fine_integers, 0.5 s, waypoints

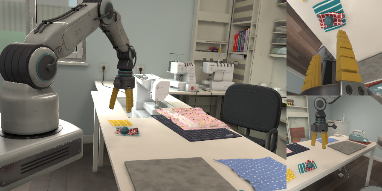R 577 75 137, 1 0 -100, 47 -88 0, 81. Camera -347 -562 412, 85 50 -18, 51 -86 6
57722,7496,13708,30472,7579,107,8093

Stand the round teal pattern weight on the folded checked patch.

done
